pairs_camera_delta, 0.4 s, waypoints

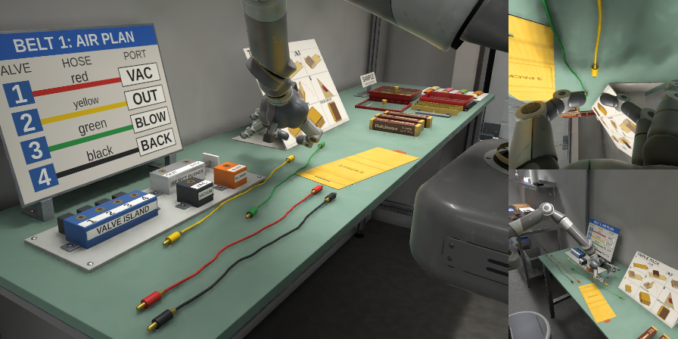R 98 -75 1242, 23 50 83, -87 -27 40, 22, tips 0 -24 158, 30 124 158, 0 21 160, -30 125 157. Camera 406, 1 -94 -34

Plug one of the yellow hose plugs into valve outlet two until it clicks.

position x=-2 y=+7 z=+2 thumb thumb_x=+0 thumb_y=+0 thumb_z=+0 index index_x=+0 index_y=+1 index_z=-1 middle middle_x=+0 middle_y=+0 middle_z=+0 ring ring_x=+0 ring_y=+1 ring_z=+0
